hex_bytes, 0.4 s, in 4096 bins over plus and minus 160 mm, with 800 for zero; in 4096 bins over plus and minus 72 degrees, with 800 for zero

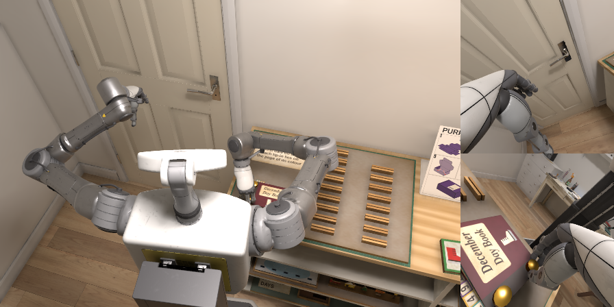R -14 1432 929, 1 100 1, 9 1 -100, 16, tips 16 34 134, 26 68 135, 7 64 135, -11 47 60. L -413 1126 1128, 0 100 0, -15 0 -99, 104, tips 9 10 133, 25 -112 135, 7 -113 135, -11 -113 131. Base. Camera 1523, -5 78 63, 100 6 0

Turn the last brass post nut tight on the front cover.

8147EA800800806D21FC58008008008008008008008008008008008008048017FE800800800000800800800800800800800800800800800800800800800
